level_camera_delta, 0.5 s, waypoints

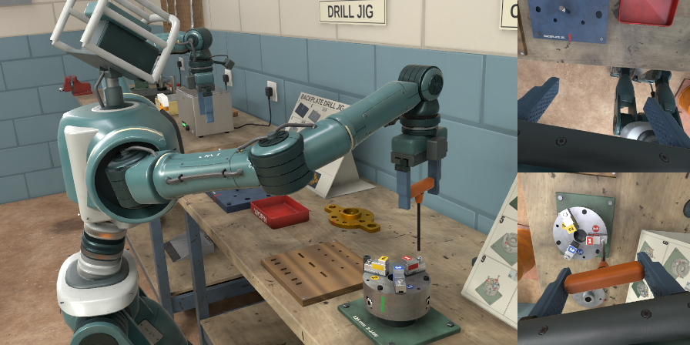R 271 377 968, 1 100 1, 75 -1 66, 83. L -173 316 1558, 0 100 0, 25 0 -97, 110. Base. Camera 628, -2 31 95, 100 7 0

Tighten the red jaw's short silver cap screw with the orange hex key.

R500509500500500500490 L500500500 B500500500
